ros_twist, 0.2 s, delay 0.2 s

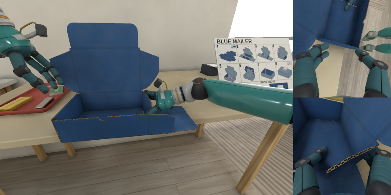R 591 -52 825, 31 87 -39, 94 -23 24, 75, tips 0 -45 145, 12 47 147, -12 47 147. L 557 185 948, -9 -45 -89, -98 -12 16, 67, tips 0 43 146, 12 -41 147, -12 -42 147. Base. Head -11 26. Camera 196 -18 1061, 88 -17 -44, -19 -98 0

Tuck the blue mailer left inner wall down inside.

right_twist: {linear: {x: 0.000, y: 0.000, z: 0.000}, angular: {x: 0.00, y: 0.00, z: 0.00}}
right_gripper: {position: 0.085}
right_thumb: {thumb_x: 0.000, thumb_y: -0.005, thumb_z: 0.000}
right_index: {index_x: 0.000, index_y: 0.000, index_z: 0.000}
right_middle: {middle_x: 0.000, middle_y: 0.000, middle_z: 0.000}
left_twist: {linear: {x: 0.057, y: 0.048, z: 0.036}, angular: {x: -0.72, y: 0.07, z: 0.72}}
left_gripper: {position: 0.067}
left_thumb: {thumb_x: 0.000, thumb_y: 0.000, thumb_z: 0.000}
left_index: {index_x: 0.000, index_y: 0.000, index_z: 0.000}
left_middle: {middle_x: 0.000, middle_y: 0.000, middle_z: 0.000}
cmd_vel: {linear: {x: 0.000, y: 0.000}, angular: {z: 0.00}}
head: {pan: 0.00, tilt: 0.00}
